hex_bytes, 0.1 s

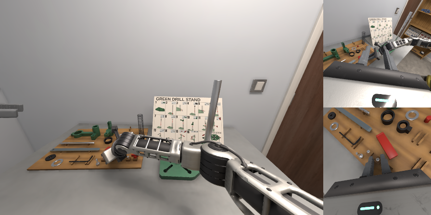R -242 402 405, -56 71 43, 61 0 79, 20. L -386 107 259, 75 26 61, 63 0 -77, 38. Base. Head -5 21. Camera 447, 0 36 93, 100 0 0

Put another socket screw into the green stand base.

7F97F980F800800800D1C800800800800800800A75800800800800800
